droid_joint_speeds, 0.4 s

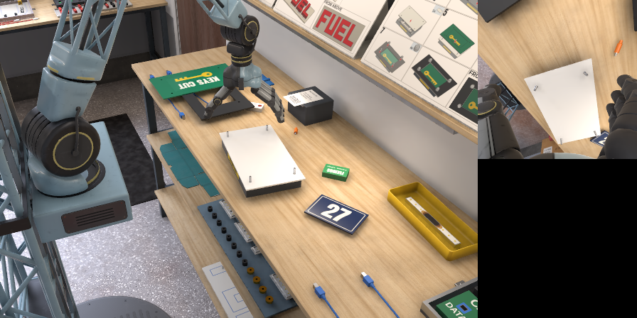R joints -19 24 4 118 -6 37 53, 587 208 106, 3 -2 -100, 90 -43 4, 152, tips 0 -113 162, 30 111 165, 0 110 164, -30 110 164. Torso joints 488. Camera 98 -1019 869, 29 77 -57, 93 -37 -2

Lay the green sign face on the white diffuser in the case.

[-0.48, 0.22, -0.11, -0.39, 0.12, 0.22, 0.90, 0.00, 0.000, 0.000, 0.000, 0.000, 0.000, 0.000, 0.000, 0.000, 0.000, 0.000, 0.000, 0.000, 0.000]
